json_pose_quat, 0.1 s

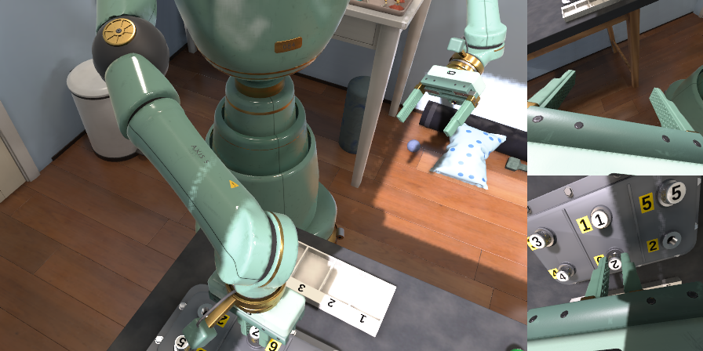R 627 -261 65, -1 0 -100, -82 -57 1, 19. L 350 220 55, 35 -79 -49, -91 -18 -37, 110. Camera 870 -352 670, -62 26 -74, 39 92 0
{"right": {"position": [0.627, -0.261, 0.065], "rotation": [0.002, 0.886, -0.464, -0.003], "gripper": 0.019}, "left": {"position": [0.350, 0.220, 0.055], "rotation": [0.175, 0.605, -0.617, 0.471], "gripper": 0.110}}

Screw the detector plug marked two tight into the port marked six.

{"right": {"position": [0.628, -0.262, 0.065], "rotation": [0.006, 0.753, -0.658, -0.003], "gripper": 0.000}}
